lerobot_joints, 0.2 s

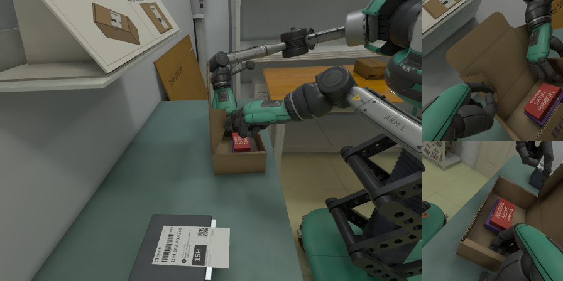R joints 82 34 -76 73 105 -79 -53, 533 -105 822, -18 -11 -98, -2 99 -11, 31, tips 15 24 125, 21 70 126, 4 70 125, -13 72 122, -27 73 109. L joints 53 58 -52 133 29 -62 51, 503 106 907, 31 -13 -94, -89 32 -34, 0, tips 33 -78 95, 30 -109 122, 5 -40 64, -10 -38 59, -22 -37 54. Torso joints 195. Base. Camera 534 566 1201, 10 -84 -54, -99 -8 -7
{"right_j1.pos": 82.0, "right_j2.pos": 34.2, "right_j3.pos": -75.7, "right_j4.pos": 73.1, "right_j5.pos": 105.2, "right_j6.pos": -78.8, "right_j7.pos": -53.3, "right_grip.pos": 32, "right_thumb_x.pos": 15.4, "right_thumb_y.pos": 23.6, "right_thumb_z.pos": 124.7, "right_index_x.pos": 21.1, "right_index_y.pos": 69.6, "right_index_z.pos": 125.8, "right_middle_x.pos": 4.1, "right_middle_y.pos": 69.8, "right_middle_z.pos": 125.1, "right_ring_x.pos": -12.6, "right_ring_y.pos": 72.0, "right_ring_z.pos": 121.5, "right_little_x.pos": -27.3, "right_little_y.pos": 72.9, "right_little_z.pos": 108.9, "left_j1.pos": 53.4, "left_j2.pos": 58.2, "left_j3.pos": -51.6, "left_j4.pos": 132.9, "left_j5.pos": 29.5, "left_j6.pos": -62.1, "left_j7.pos": 50.9, "left_grip.pos": 0, "left_thumb_x.pos": 32.6, "left_thumb_y.pos": -78.3, "left_thumb_z.pos": 94.7, "left_index_x.pos": 30.0, "left_index_y.pos": -108.7, "left_index_z.pos": 121.6, "left_middle_x.pos": 5.1, "left_middle_y.pos": -40.1, "left_middle_z.pos": 64.3, "left_ring_x.pos": -10.3, "left_ring_y.pos": -37.9, "left_ring_z.pos": 59.0, "left_little_x.pos": -22.2, "left_little_y.pos": -37.1, "left_little_z.pos": 54.3, "t1.pos": 195.0, "forward.pos": 0.0, "left.pos": 0.0, "turn_left.pos": 0.0}

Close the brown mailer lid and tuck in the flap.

{"right_j1.pos": 81.5, "right_j2.pos": 32.6, "right_j3.pos": -76.8, "right_j4.pos": 70.5, "right_j5.pos": 104.9, "right_j6.pos": -79.6, "right_j7.pos": -53.8, "right_grip.pos": 42, "right_thumb_x.pos": 15.5, "right_thumb_y.pos": 23.6, "right_thumb_z.pos": 124.7, "right_index_x.pos": 21.1, "right_index_y.pos": 69.5, "right_index_z.pos": 125.8, "right_middle_x.pos": 3.2, "right_middle_y.pos": 88.8, "right_middle_z.pos": 129.9, "right_ring_x.pos": -13.6, "right_ring_y.pos": 84.0, "right_ring_z.pos": 124.5, "right_little_x.pos": -27.3, "right_little_y.pos": 72.9, "right_little_z.pos": 108.9, "left_j1.pos": 56.4, "left_j2.pos": 52.0, "left_j3.pos": -52.6, "left_j4.pos": 126.5, "left_j5.pos": 29.2, "left_j6.pos": -64.3, "left_j7.pos": 48.7, "left_grip.pos": 0, "left_thumb_x.pos": 32.5, "left_thumb_y.pos": -79.0, "left_thumb_z.pos": 94.7, "left_index_x.pos": 30.3, "left_index_y.pos": -110.9, "left_index_z.pos": 120.8, "left_middle_x.pos": 5.0, "left_middle_y.pos": -40.0, "left_middle_z.pos": 64.4, "left_ring_x.pos": -10.4, "left_ring_y.pos": -37.3, "left_ring_z.pos": 59.2, "left_little_x.pos": -21.9, "left_little_y.pos": -37.5, "left_little_z.pos": 54.7, "t1.pos": 194.1, "forward.pos": 0.1, "left.pos": 0.1, "turn_left.pos": 0.0}
